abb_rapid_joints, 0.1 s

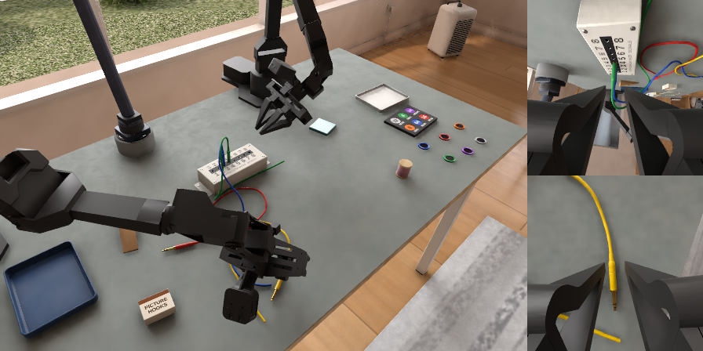R joints 35 59 34 19 69 98, 557 -45 792, 8 43 -90, 91 33 24, 20. L joints 25 5 125 65 65 -120, 294 179 877, -26 -78 -57, 95 -30 -3, 20. Camera 797 -364 1395, -50 55 -67, 73 68 2
T_ROB_R: MoveAbsJ [35.1,58.9,34.4,19.3,68.6,98.3], vmax, fine, tool0;
T_ROB_R: g_MoveTo 20.5;
T_ROB_L: MoveAbsJ [24.6,4.7,124.6,64.9,64.8,-119.9], vmax, fine, tool0;
T_ROB_L: g_MoveTo 19.8;

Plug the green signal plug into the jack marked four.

T_ROB_R: MoveAbsJ [34.6,57.8,39.3,20.0,64.7,96.7], vmax, fine, tool0;
T_ROB_L: g_MoveTo 19.7;
